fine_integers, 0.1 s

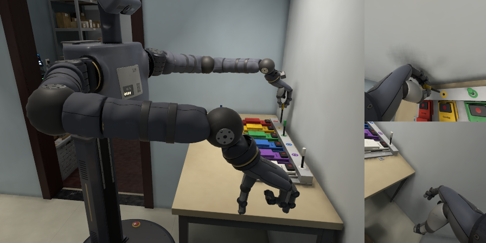R 671 -261 982, 0 -1 -100, 82 57 0, 79, tips 15 0 125, 24 93 126, 6 94 126, -10 40 66, -21 39 60. L 601 578 982, 0 0 -100, -72 -69 0, 6, tips 15 -37 124, 23 -59 125, 7 -56 125, -9 -40 63, -21 -39 57. Base. Camera 730 -745 1346, -44 83 -34, 89 46 -1
67103,-26084,98233,14501,27832,-87,7909,1507,-33,12465,2380,9327,12572,637,9423,12558,-990,4004,6615,-2145,3874,5976,60137,57765,98155,28877,-12370,-26,564,1476,-3681,12410,2340,-5857,12536,650,-5634,12512,-948,-4011,6315,-2090,-3948,5734,0,0,0

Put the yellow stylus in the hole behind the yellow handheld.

67070,-26091,98239,14499,27832,-85,7962,1505,-35,12462,2376,9345,12570,632,9449,12553,-993,4008,6614,-2121,3867,5977,59768,57262,97334,28881,-12374,-19,0,1495,-4005,12314,2342,-5721,12517,622,-5546,12487,-955,-4019,6344,-2063,-3949,5737,-1,0,1
